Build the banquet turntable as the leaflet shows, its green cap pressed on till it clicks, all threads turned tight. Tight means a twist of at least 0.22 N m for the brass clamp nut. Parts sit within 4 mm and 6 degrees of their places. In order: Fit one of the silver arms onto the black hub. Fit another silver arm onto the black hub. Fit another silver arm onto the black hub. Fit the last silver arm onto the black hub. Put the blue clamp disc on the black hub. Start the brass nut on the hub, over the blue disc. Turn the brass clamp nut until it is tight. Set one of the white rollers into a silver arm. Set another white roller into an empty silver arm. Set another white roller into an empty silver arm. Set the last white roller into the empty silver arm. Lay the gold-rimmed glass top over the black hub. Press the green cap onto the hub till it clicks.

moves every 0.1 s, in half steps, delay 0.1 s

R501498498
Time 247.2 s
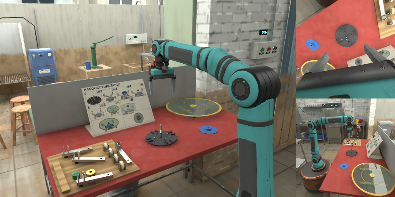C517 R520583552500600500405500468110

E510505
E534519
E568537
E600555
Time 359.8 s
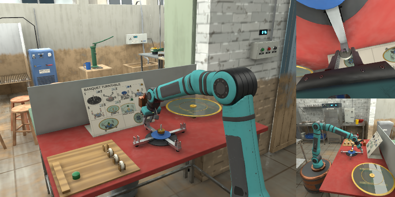C517 R497640590475587543414500449035

hold
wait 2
R501496498
R501482498
R500462496502498501500
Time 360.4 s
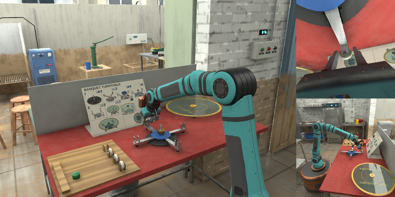C517 R497641590475587543414500450047

R498432487502494501500
R492414470500484500500
R481428428500464500500
R467456384500444500500
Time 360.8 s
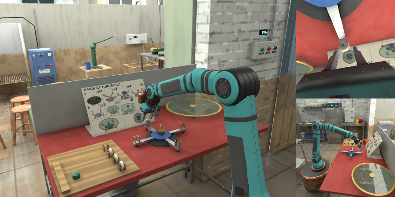C517 R497632588474587542415500447047

R455482357500430500500
R448494346500424500500
R441498348499420501500
R433500348498420501500
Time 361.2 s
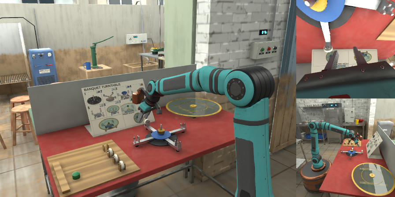C517 R488627563459587528446501416047

R426498353498420501500
R421500355498420501500
R414498358498420501500
R410498362498420500500
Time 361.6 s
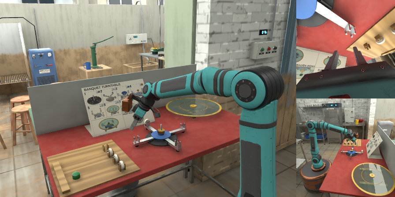C517 R477627540451587509485501401047

R404498367498420502500
R404502377498422502500
R419522401496436501500
R440540427497454501500
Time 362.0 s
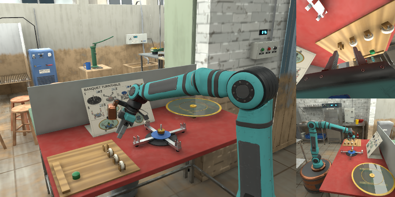C517 R461627518453587485532501405047

R468544459497474501500
R487532482
hold
R501504498
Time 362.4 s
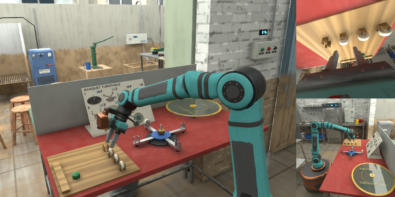C517 R453633508457587475551500414047

hold
R503498499
hold
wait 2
R503510499
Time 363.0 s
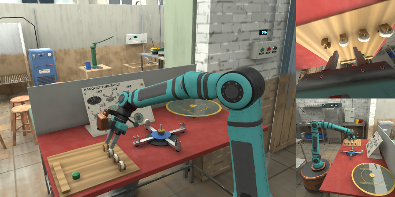C517 R453634508457587475551500414047

R503524499
R503542499
R503552499
R503548499
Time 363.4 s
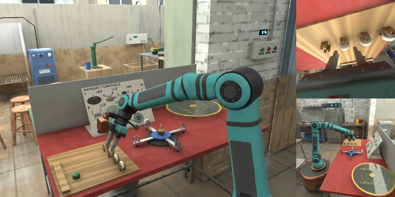C517 R453639508457587474551500414047

R503534499
R504518498
R503504499
hold
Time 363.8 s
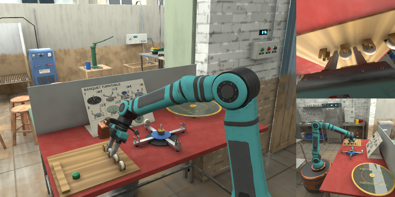C517 R453646508457587475551500414047

R503496499500500500475
hold
hold
hold
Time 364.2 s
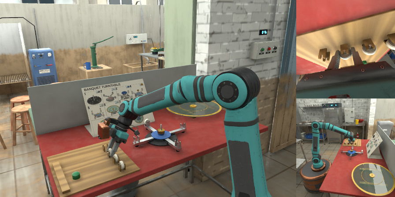C517 R453646508457587474551500414035

R501496498
R501488498
R501476498
R503456499
R503444499
R503444499
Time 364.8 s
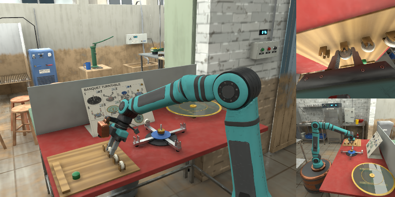C517 R453643508457587474551500414035

R503456499
R501472498
hold
hold
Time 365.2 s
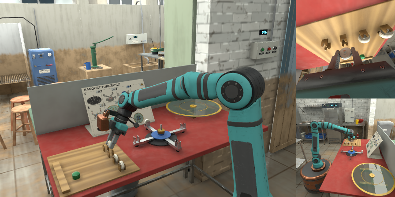C517 R453635508457587475551500414035

hold
R514494511
R531492526
R561488550
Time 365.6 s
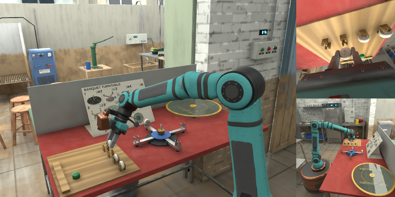C517 R454634509457587474551500414035

R585486572
R605484590
R612484597
R606490591
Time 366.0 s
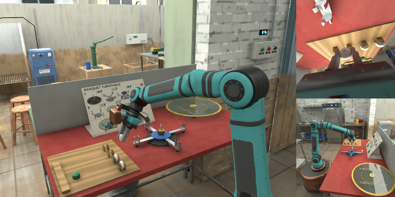C517 R468632522456586474551500414035

R592500576
R561510550
R531514526
R510510506
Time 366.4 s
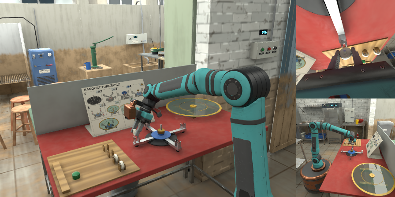C517 R483633534456586474551500414035

R503504499
hold
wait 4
R502504501
R502512501500502500500
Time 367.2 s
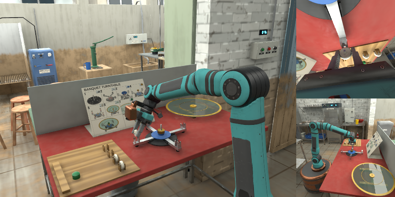C517 R483634535457587474551500414035

R502518501
R502516501
R503514499
R503512499
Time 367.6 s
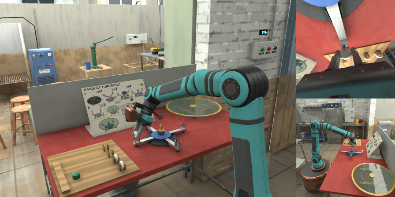C517 R483637535457587475550500414035

R501508498
hold
hold
hold
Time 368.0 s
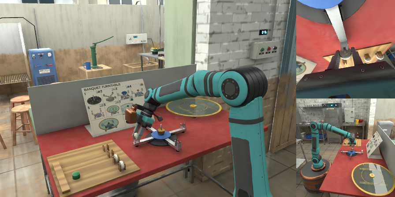C517 R483639535457587475550500414035

R503506499
R503514499
R503516499
R501508498500500500512
